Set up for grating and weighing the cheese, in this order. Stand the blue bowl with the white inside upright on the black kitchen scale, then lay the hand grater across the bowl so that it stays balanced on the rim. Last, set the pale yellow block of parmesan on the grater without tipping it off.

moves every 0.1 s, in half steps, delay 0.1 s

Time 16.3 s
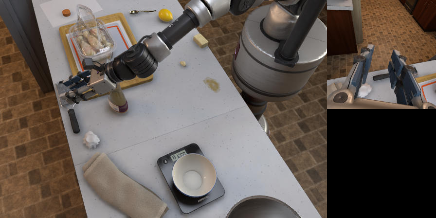C557 R434680382414552498499502600040e554624428

hold
R500500498500500500500
hold
hold
hold
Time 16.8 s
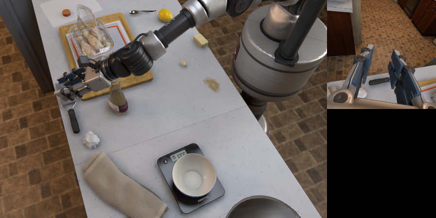C557 R431679384413550497497500600040e553625428

R500502500
R500512500e500510500
R500524500e500522500
R500536500e500534500
R500542500e500540500
R500552500e498546500
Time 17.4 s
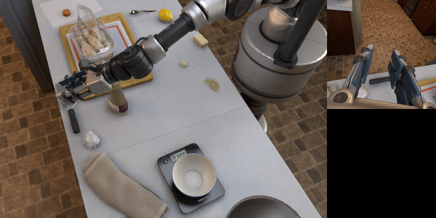C557 R431683383413550497497500600040e553629428

R500546500e500542500
R500538500e500540500
R500540500e500542500
R500542500e500542500
R500538500e500538500
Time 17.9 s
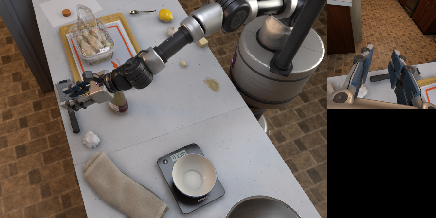C557 R431695384413550497497500600040e553641428

R500538500e500540500
R502542500e500542500
R500546500e500544500
R500544500e500544500
R500542500e500544500
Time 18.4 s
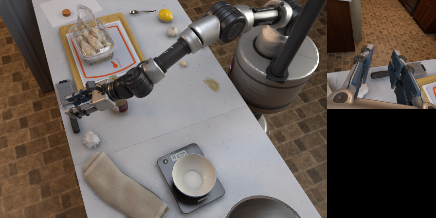C557 R431707383413550497497500600040e553652428

R500544500e500544500
R500542500e500542500
R500542500e500544500
R500544500e500546500
R500544500e500544500
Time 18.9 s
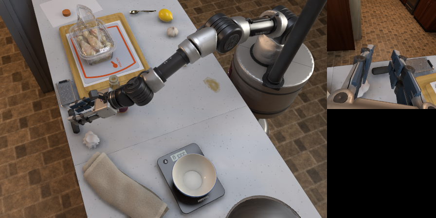C557 R431718384413550497497500600040e553663428

R500536500e500540500
R500522500e502530500
R500510500
hold
hold
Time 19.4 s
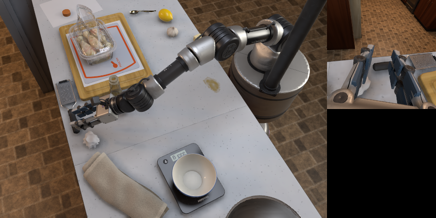C557 R431726383413550498497500600040e553672428

hold
hold
R483512505500500502460
R464522508499500504500
R451534512499498504500
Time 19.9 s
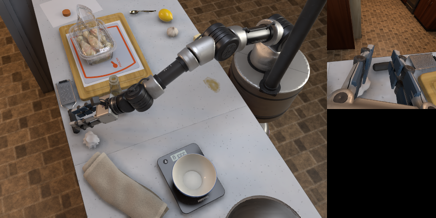C557 R430726384413549497497500600040e553673428

R452534510501498506500
R464536508
R479538505499500504500
R492532501
R500526502
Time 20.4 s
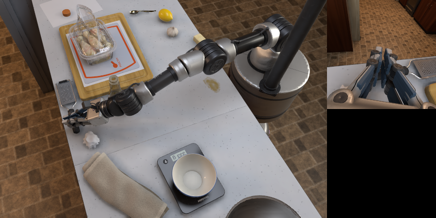C557 R420735386412547497496500600002e547692429

R510518504500504502500
R521508506500510500500
R535506510500514500500
R541504511500516500500
R544502513500518500500
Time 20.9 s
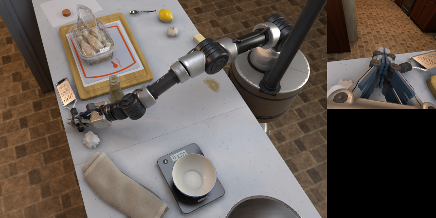C557 R424739387411545502502500600000e549688428

R546500514500518498500
R549500510500516498500
R549498508500512500500
R549500500
R543498497
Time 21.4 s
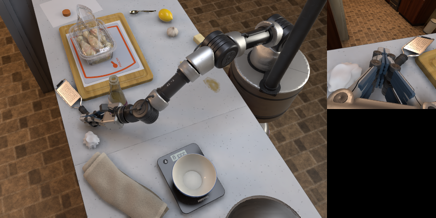C557 R436739390412545514516500599000e554676425

R527490498
R508480499
R500484500
hold
hold
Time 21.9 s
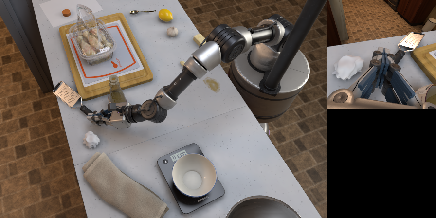C557 R442736390412545514516500599000e557669424

hold
R499492504502510502540
R498486510503520505540
R498488514505528509540
R497496518504532513540
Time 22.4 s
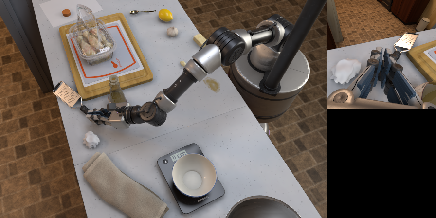C557 R442734391413543523525499597009e557672423

R497502520506532515537
R499504520506528515500
R500502514504518511500
hold
hold
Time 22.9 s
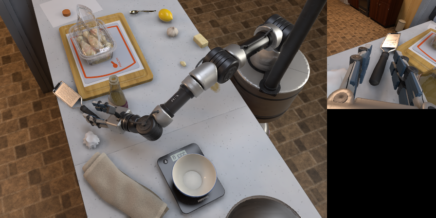C557 R441734395416533544547500589051e556689418

hold
R489510506
R478520512
R479532515
R487532508
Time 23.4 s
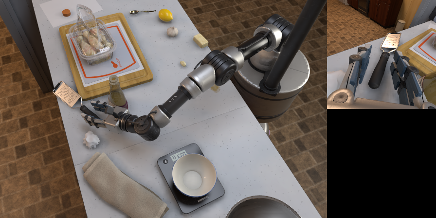C557 R439737397416533544547500589050e555693418

R495528503
R498526502
R500516500
hold
hold
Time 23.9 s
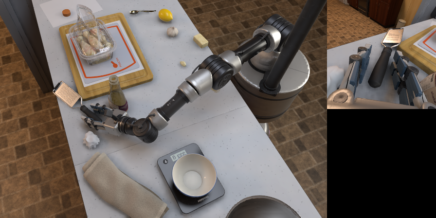C557 R438742398416532544546500589050e554700419

R500502498500500500490
R500502498500502500490
R500502498500500500490
R500502500500500500460
R500502502500500498460
hold
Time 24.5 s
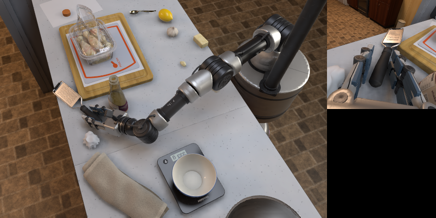C557 R438742398416532544547500588040e554701418

hold
hold
hold
R500502500500500500500
hold
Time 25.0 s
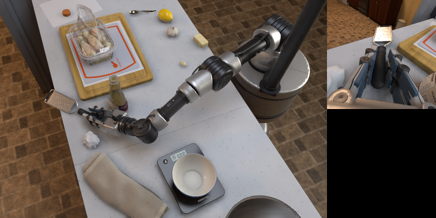C557 R438742398416532544547500588025e554701419

hold
R500494500
R500480500
R502456498
R507432497
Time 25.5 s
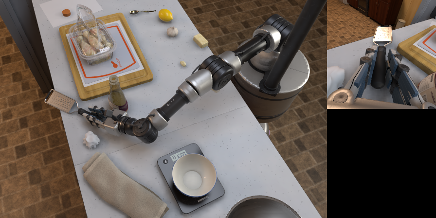C557 R438741398416533544547499588024e554700419

R509436497
R504464499
hold
hold
hold
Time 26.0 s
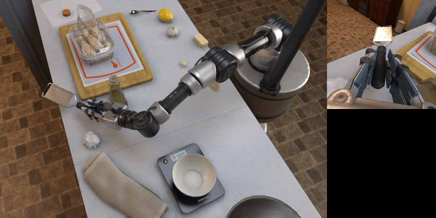C557 R439730397417533544547500588024e555690419

R514478476501490496500
R526458454500478490500
R540444442498468486500
R545452449499466484500
R548460455499464484500
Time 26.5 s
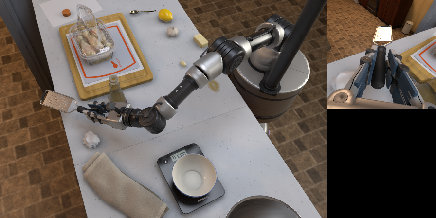C557 R443724389413538533534497594024e559675419

R551466460497464483500
R550472468497464483500
R547476471494462485500
R545480475494462487500
R545482475494464489500
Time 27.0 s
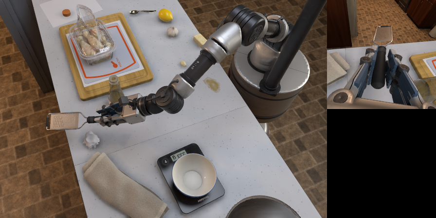C557 R456715379414551502501498600024e569650427

R543484475492464488500
R545484475491462490500
R544484477491462492500
R548484478491462494500
R549486476489462494500
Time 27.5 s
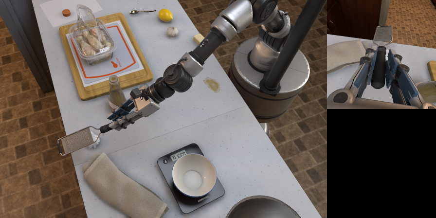C557 R468711373424557470467506594024e576637437

R552488478489462494500
R556490479488462496500
R560490478488462498500
R562490480488462500500
R566494481490460500500
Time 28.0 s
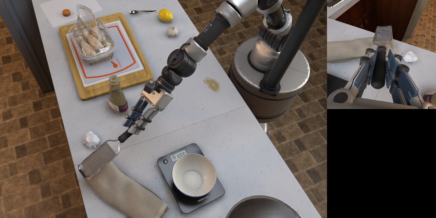C557 R483707367442555441438516576024e580631444

R570498481490460498500
R576502482488460498500
R580508485488462498500
R584510486488462498500
R587514486488460498500
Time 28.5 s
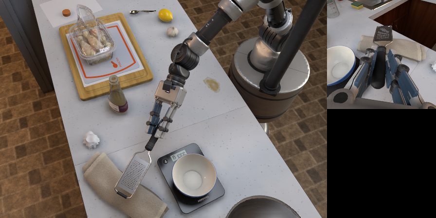C557 R503707362467549419416523549024e581628449

R591518491488462498500
R588522494488464498500
R584524498488466496500
R565526499490472496500
R547526500492482497500
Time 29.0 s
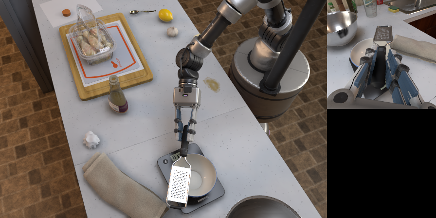C557 R524711360494541409406528519024e580629449

R524518500496490499500
hold
hold
hold
R498516498500500502500
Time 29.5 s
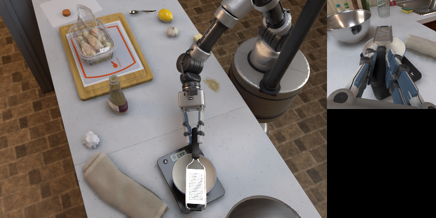C557 R533715360505537407405530506024e578631447

R499532496499500504500
R499532496
R500522498
hold
hold
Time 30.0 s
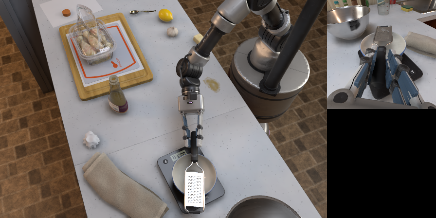C557 R533721359505537407404528506024e575633445

R500502500
hold
R500502500502500500540
R500502500502500500540
R500500500502500500540
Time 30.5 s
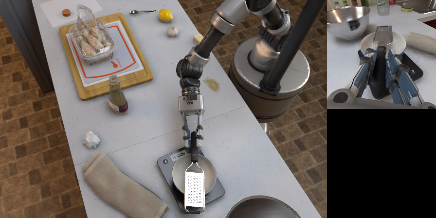C557 R533721359505536407404528506025e574634445

R500498500502500500539
hold
hold
hold
hold
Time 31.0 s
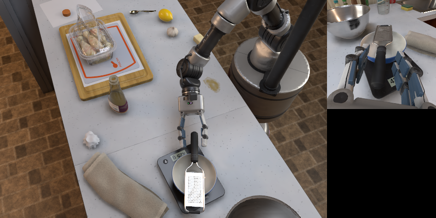C557 R533721359505537407404528507059e575633445

R500498500
R500480500
R500460502498502500500
R492454509497510495500
R483464517493522491500
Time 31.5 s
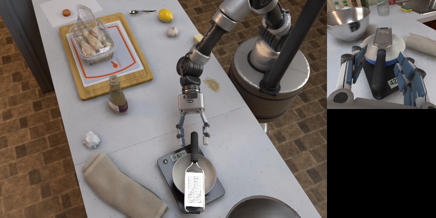C557 R533717360504537407404528507068e577631447

R471478528494530489500
R466490535494536489500
R465498541496538489500
R464504545498538489500
R464510549500538490500
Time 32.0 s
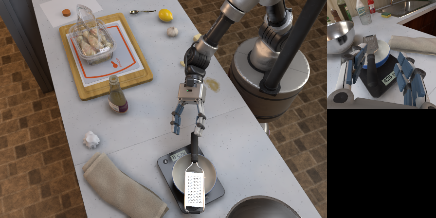C557 R525712367482533407412537530068e582627451

R465514553502538490500
R468518558506536489500
R469518562508536487500
R473522566508536487500
R477524567510536488500
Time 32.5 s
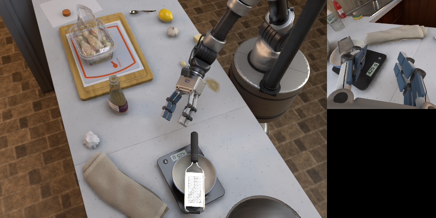C557 R517715382456539419432544558068e587623455

R481526568512536486500
R483524568513534484500
R489524569513532482500
R490520569515532482500
R494518570517532481500
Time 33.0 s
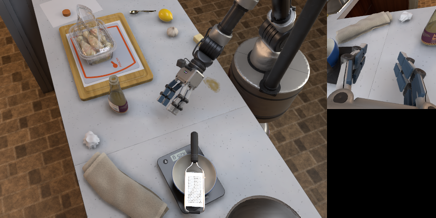C557 R512722400440553440459545580068e592620459

R499516569516530478500
R503514567516528476500
R505512568516528476500
R509506570516528474500
R510504573516526474500
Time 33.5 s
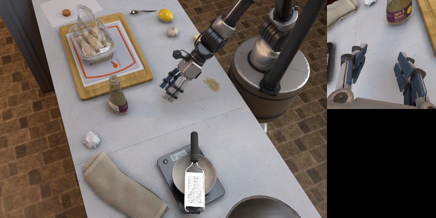C557 R512726416439570463488538592068e599617463

R512500575514526474500
R513500577514526474500
R515496578512524474500
R519496582513524472500
R522496585511526471500
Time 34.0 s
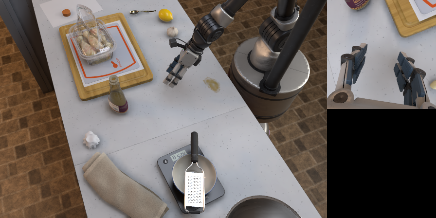C557 R516727437454588488520524595068e604616466

R524496587511526469500
R528496588509524469500
R530498590507524471500
R533500593503524470500
R536502591501524468500
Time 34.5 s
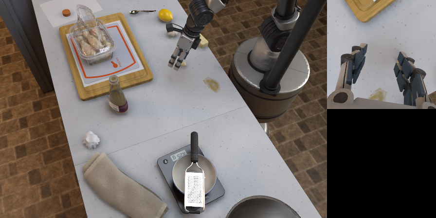C557 R523726460478598502545508589068e603616470

R538504589497524467500
R542504590495524469500
R544504590490524472500
R547504585486524473500
R547504581482524475500
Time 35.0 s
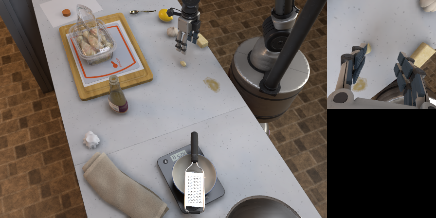C557 R533726480504600500562498578068e598617476

R548504577480524476500
R549504573477522480500
R551504569476522484500
R546504562478520488500
R538504549479518490500
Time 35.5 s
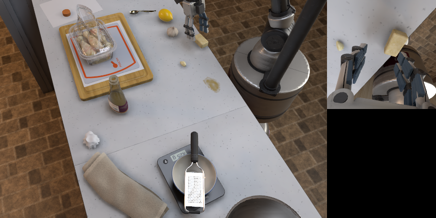C557 R546727500522595478577497564068e594620488

R520504528488510496500
R509502510
hold
hold
R497518491500500498500
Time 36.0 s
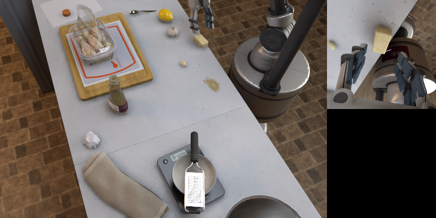C557 R552728509523591464583501555068e593621494

R499538482
R499552480
R502552486
R504546490
R503536494
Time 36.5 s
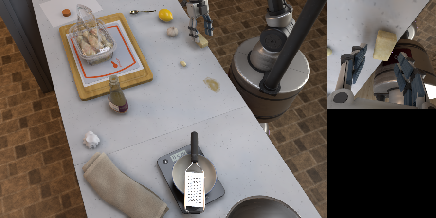C557 R552737505524590465583500555068e588624496

R500520498
R500506500
hold
hold
R500500500500502500469
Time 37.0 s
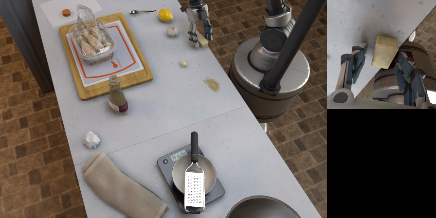C557 R553742505524590465583500555068e586625497

hold
hold
hold
hold
hold
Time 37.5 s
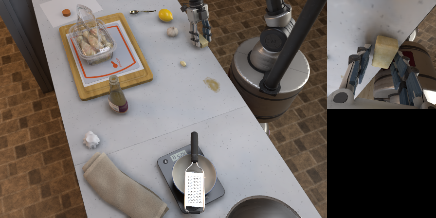C557 R553742505523590464584500555047e586625497

hold
hold
R500490498500500500497
R501474496500500500497
R499460484500500500497
R496456465
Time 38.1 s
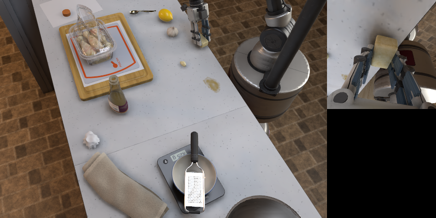C557 R553740504523591464584500555039e588624496

R492458448
R490462438500500500500
R492474448
R496488473
hold
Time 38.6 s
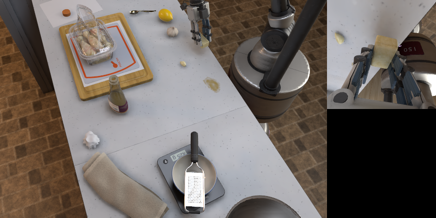C557 R551730492523591465584500555039e594620488

hold
R500500500
R497492481
R490480448
R486472416
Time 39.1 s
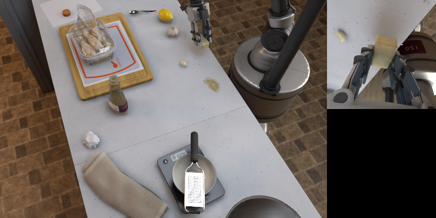C557 R551729490523591464584500555039e594619487

R484468402
R483468398
R481470395
R479472395
R477474395
